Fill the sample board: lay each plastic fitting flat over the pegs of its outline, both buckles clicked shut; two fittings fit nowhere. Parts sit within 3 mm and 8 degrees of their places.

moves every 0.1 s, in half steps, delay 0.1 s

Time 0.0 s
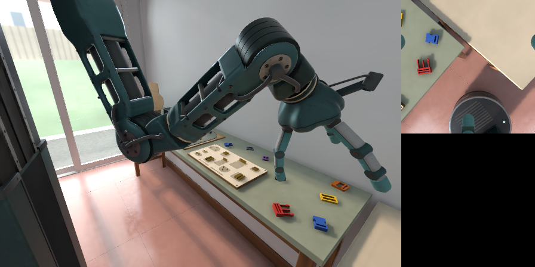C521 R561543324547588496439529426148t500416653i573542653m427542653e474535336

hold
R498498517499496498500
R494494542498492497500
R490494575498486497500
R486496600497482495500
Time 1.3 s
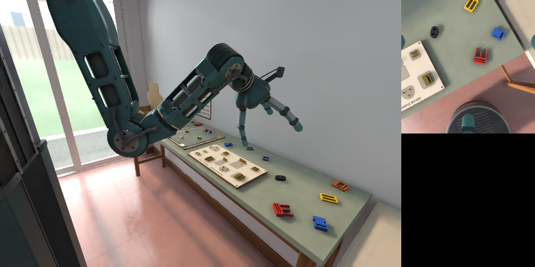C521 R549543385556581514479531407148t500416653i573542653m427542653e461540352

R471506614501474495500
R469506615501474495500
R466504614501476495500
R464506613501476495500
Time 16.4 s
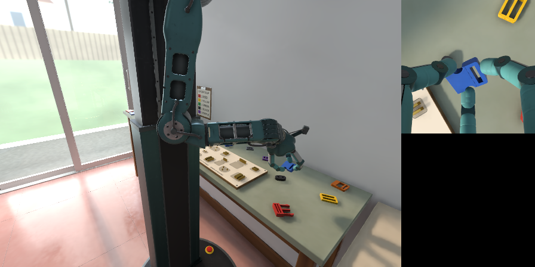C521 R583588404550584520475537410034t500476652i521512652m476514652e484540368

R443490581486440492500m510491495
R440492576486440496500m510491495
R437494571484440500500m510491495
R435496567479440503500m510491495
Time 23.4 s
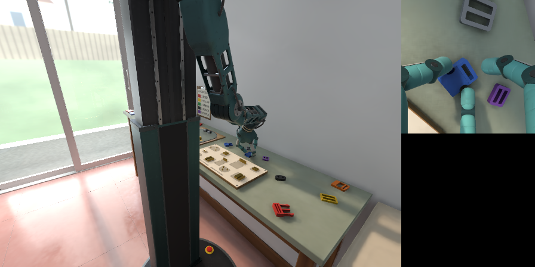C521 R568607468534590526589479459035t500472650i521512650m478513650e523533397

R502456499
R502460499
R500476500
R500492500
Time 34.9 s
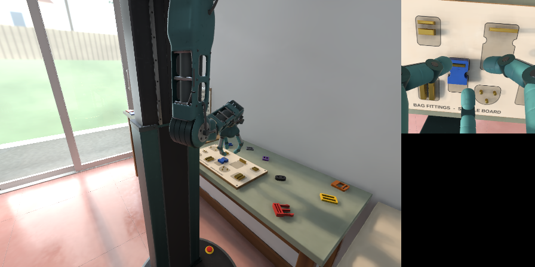C521 R544596443516596522523518404042t500470652i525514652m474515652e494541364

R608494463506486478500t500499500i500500501m499500500
R607496457495488484500t500502499i497498499m503498499
R604498449486488492500t500500501i502501501m500500501
R602502441478488501500t500501500i498499499m502499500
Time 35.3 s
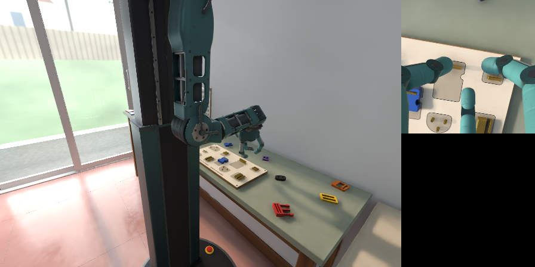C521 R563595435525594525533516407038t500471651i523513652m476514651e500541371

R597504437472488512500t500504499i494496498m505497498
R589506435471490521500t500500501i501501501m499500501
R580508435474490527500t500501500i499499500m501499500
R563514445478492526500t500498501i504503502m497502502
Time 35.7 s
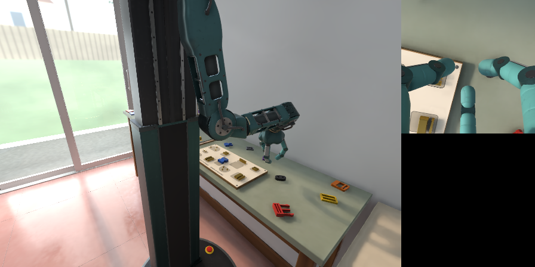C521 R583596421513599509540503408034t500473652i521512651m478513651e523538378

R543516459485494522500i503502501
R519512477492496514500
hold
hold
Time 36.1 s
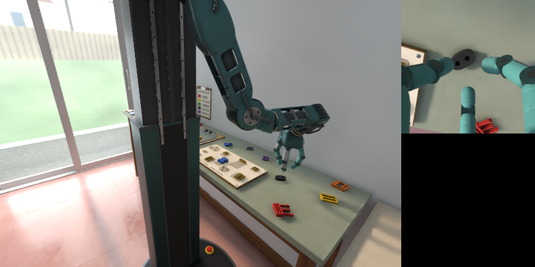C521 R590599414499600501544501410039t500472652i524514652m476514653e535533380

hold
hold
hold
R500516504
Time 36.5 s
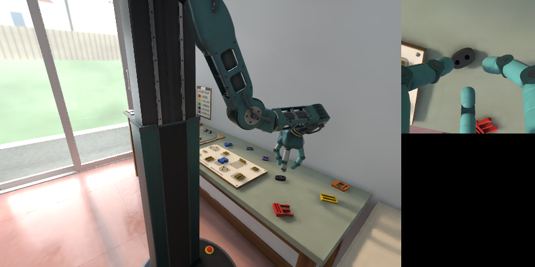C521 R590598414500600500543501410039t500472652i524514652m476514653e535533380

R497530506499502498500
R497536506
R499536505
R499536503500500500500
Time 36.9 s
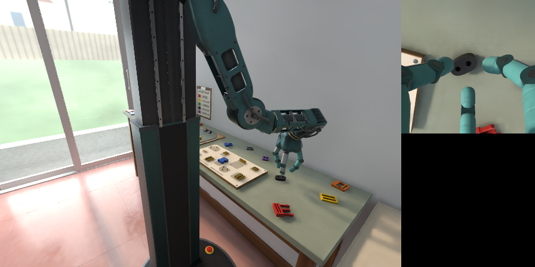C521 R590604415500600500543500410039t500472652i524514652m476514653e536533381

R498534501
R500524500
R502516499
R500508500
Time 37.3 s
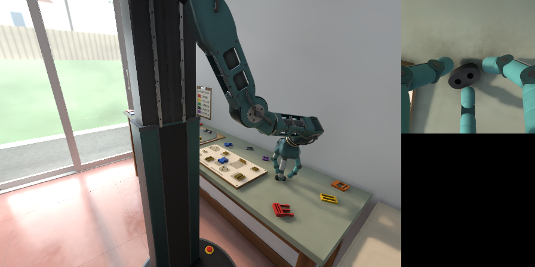C521 R590611415500600500543500410039t500472652i524514652m476514653e537532381

hold
hold
hold
Rt500503500i498499500m503498500
Rt500508500i496497500m505497500
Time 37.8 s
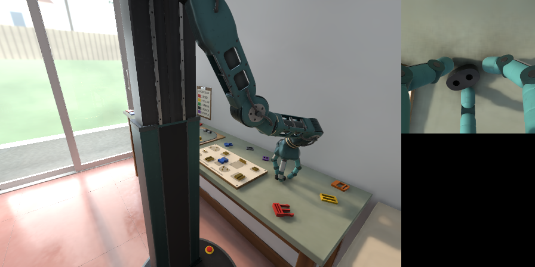C521 R590611415500600500543500410038t500473652i524514652m476514653e537532382

R500502500t500505500
Rt500505500i496497500m505497500
Rt500499500i496497500m501500500
Rt500501500i499500500m502499499
Rt500505498i496498498m506496497
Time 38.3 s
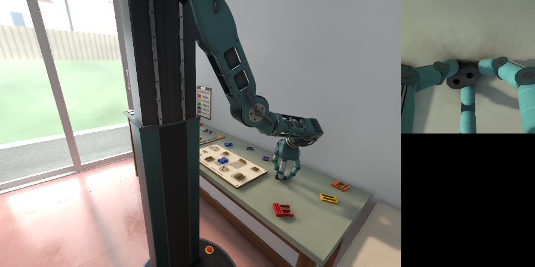C521 R590611415500600500543500410029t500477653i519511653m480512653e538532382

Rt500509497i492496496m511494495
Rt500507497i493496497m509495496
Ri494497497
hold
R500502500
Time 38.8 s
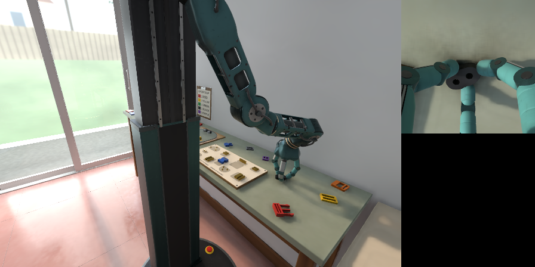C521 R590612415500600500543500410026t500478652i518510652m480511652e538532382

hold
hold
hold
hold
R500490500
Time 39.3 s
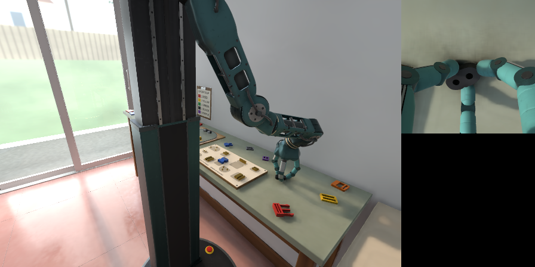C521 R590612415500600500543500410026t500478652i518510652m480511652e538532382

R498476501
R489452504506504490500
R476436507511510480500
R457434509520516470500m509494496
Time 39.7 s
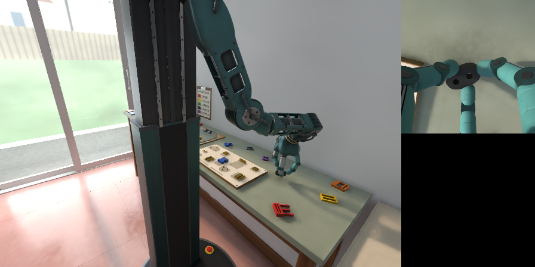C521 R588603416507600504540501408026t500478652i518510652m480511652e528536379

R442440515528520465500t500508497i494496497m510493495
R429448518536522466500i492495497m511492495
R427454517538524469500t500509496m511492494
R423462514538526478500m511492495
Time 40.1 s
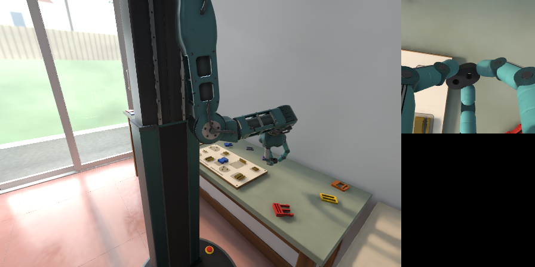C521 R575591420532592523527514405026t500479652i517510652m481511652e499541370

R419470512539526487500i492495496m511492494
R428478507533524497500m511492495
R442484503523520503500m511492495
R468492500514510504500t500507497i494496497m509493496
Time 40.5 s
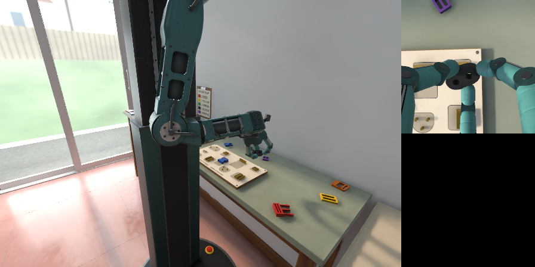C521 R559586422541584537510536407026t500479652i517510652m481511652e477538362

R488498500t500506498i496497498m508493497
Rm508493496
Rm508493496
Rm508493496
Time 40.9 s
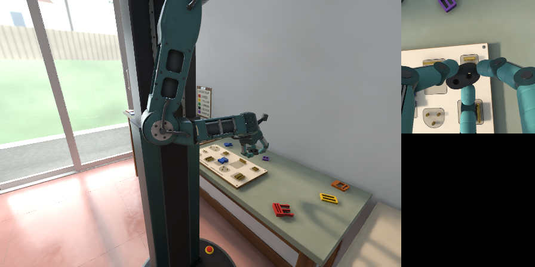C521 R559586422540583538510537408026t500478652i518510652m480511653e476537362

Rm508493496
Rm508493496 B497500500
Rm508493496 B488500500
Ri496497498m508493496 B475500500
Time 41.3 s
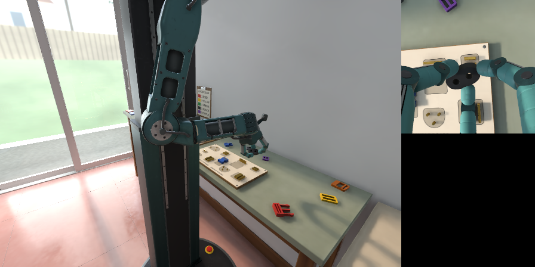C521 R558586423540583538510537408026t500478652i518510652m480511653e475537363

Rm508493496 B461500500
Rm508493496 B450500501
Rm508493496 B441500501
Rm508493496 B437500501
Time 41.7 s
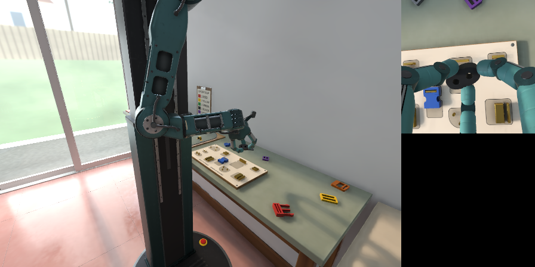C521 R547586439540583538510537408026t500478652i518510652m480511653e463537379

Rt500507497m508493496 B436500501
Ri496497498m508493496 B439500501
Rm508493496 B446500500
Rm508493496 B456500500
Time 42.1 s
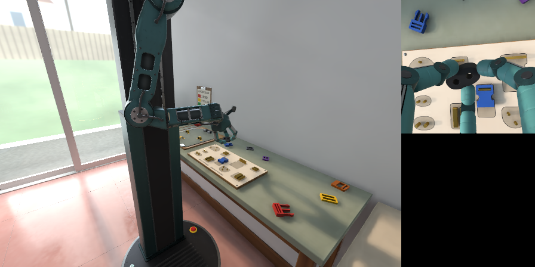C521 R531586460540583538510537408026t500478652i518510652m480511653e448537400

Rm508493496 B467500500
Ri496497498m508492496 B481500500
Rm508492496
Ri496497498m508492496
